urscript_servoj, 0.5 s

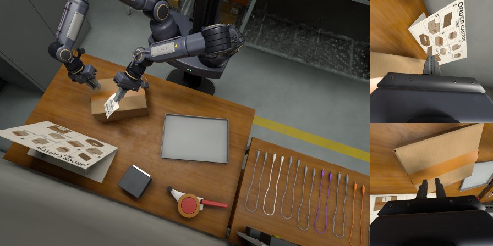R joints 21 36 10 78 -6 66 -37, 529 -292 999, 0 35 -94, -44 84 32, 20. L joints -23 51 27 95 -109 44 -10, 560 -139 1060, 76 -26 -59, 44 -47 77, 0. Torso joints 563. Base. Camera 826 261 1937, -32 -9 -94, -42 90 6
servoj([0.3749, 0.6318, 0.1797, 1.3632, -0.1054, 1.1573, -0.6377]) # right
rq_move(209) # right
servoj([-0.4027, 0.8936, 0.4671, 1.6611, -1.8938, 0.7752, -0.1780]) # left
rq_move(255) # left
set_torso([0.563])
set_base([0.000, 0.000, 0.0000])

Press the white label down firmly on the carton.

servoj([0.4080, 0.7829, 0.2620, 1.1636, -0.0460, 1.2255, -0.8130]) # right
rq_move(255) # right
servoj([-0.4368, 0.9181, 0.4894, 1.7192, -1.9739, 0.7231, -0.1447]) # left
rq_move(254) # left
